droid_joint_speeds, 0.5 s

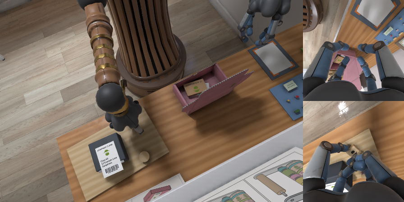R joints 6 10 4 88 -1 -98 -30, 612 -327 850, 0 0 -100, 94 35 0, 52, tips 0 -34 176, -15 0 151, 0 37 179, 25 0 113. L joints 9 -4 -2 121 9 -102 -108, 553 255 978, 27 -13 -96, 25 97 -6, 46, tips 0 32 179, 33 0 179, 0 -33 178, -33 0 179. Torso joints 569. Base. Camera 837 -270 1601, -33 8 -94, 42 91 -7

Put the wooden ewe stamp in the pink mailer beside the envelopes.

[0.00, 0.00, 0.00, -0.09, 0.00, 0.10, 0.00, 0.73, 0.000, 0.000, 0.000, 0.000, 0.000, 0.000, 0.000, 0.000, 0.000, 0.000, 0.000, 0.000, 0.00, 0.00, 0.00, 0.00, 0.00, 0.00, 0.00, 0.77, 0.000, 0.000, 0.000, 0.000, 0.000, 0.000, 0.000, 0.000, 0.000, 0.000, 0.000, 0.000, 0.000, 0.000, 0.000, 0.000]
